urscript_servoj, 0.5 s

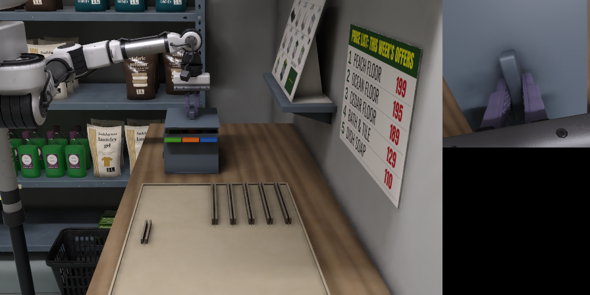R joints -92 95 81 90 -95 -99 89, 618 398 174, 0 0 -100, -100 -3 0, 16. Torso joints 644. Base. Camera 668 -1063 587, 3 94 -34, 100 -3 1
servoj([-1.6036, 1.6586, 1.4210, 1.5794, -1.6604, -1.7222, 1.5530])
rq_move(219)
set_torso([0.644])
set_base([0.000, 0.000, 0.0000])

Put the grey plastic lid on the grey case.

servoj([-1.6013, 1.6536, 1.4197, 1.5466, -1.6505, -1.7263, 1.6105])
rq_move(255)
set_base([0.000, 0.000, -0.0001])
